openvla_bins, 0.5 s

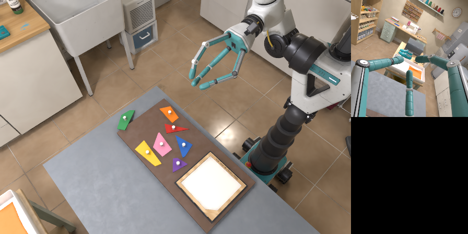R 57 -94 695, -70 71 -13, -69 -60 41, 29, tips 0 -21 200, 18 10 199, -18 10 199. Base. Camera 1233, 0 -53 -85

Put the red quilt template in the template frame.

104 114 143 127 143 134 42 128 128 128 128 128 128 128 128 128 128 128 128
